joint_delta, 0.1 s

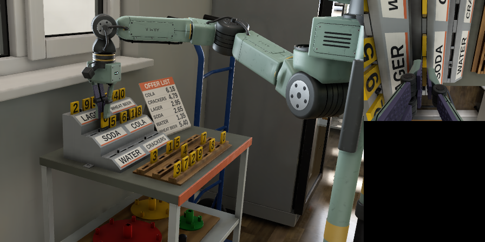R joints 28 105 -92 79 -74 91 -49, 801 123 139, 0 0 -100, -99 -17 0, 5. Torso joints 619. Base. Camera -98 968 485, 57 -77 -28, -80 -60 5

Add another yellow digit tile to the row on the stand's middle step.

R498498498498498498500495
